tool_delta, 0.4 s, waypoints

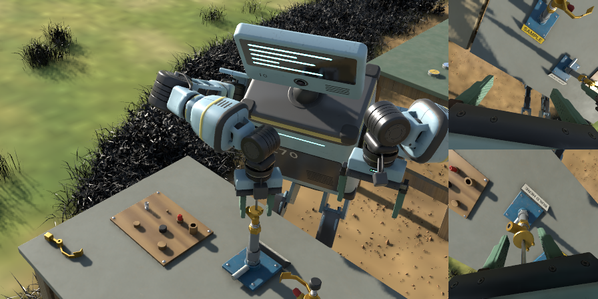R 94 883 968, 0 100 -1, 99 0 12, 56. L 328 749 853, 0 100 0, -90 0 43, 110. Base. Camera 1914, 1 58 81, 100 -2 0

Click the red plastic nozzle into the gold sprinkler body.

R511496474498499495497 L500500500 B500500500
